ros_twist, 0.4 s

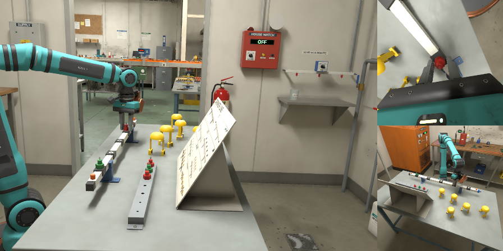R 373 290 90, 0 0 -100, -97 22 0, 32. Camera 865 -1007 446, -16 96 -24, 98 17 4

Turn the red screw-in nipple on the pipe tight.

twist: {linear: {x: 0.000, y: 0.000, z: 0.000}, angular: {x: 0.00, y: -0.01, z: 2.02}}
gripper: {position: 0.032}
